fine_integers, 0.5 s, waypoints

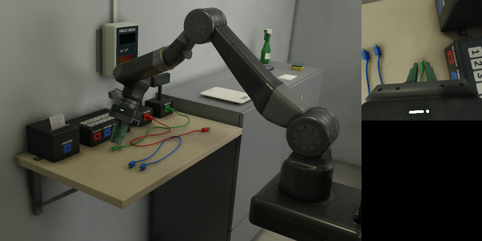R 716 58 36, 3 47 -88, 100 -8 0, 20. Camera -220 1129 616, 50 -80 -33, -84 -55 5
71634,5816,3613,-20310,-18749,-5035,1952

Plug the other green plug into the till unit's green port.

71592,5770,1641,-20326,-18745,-5045,1952
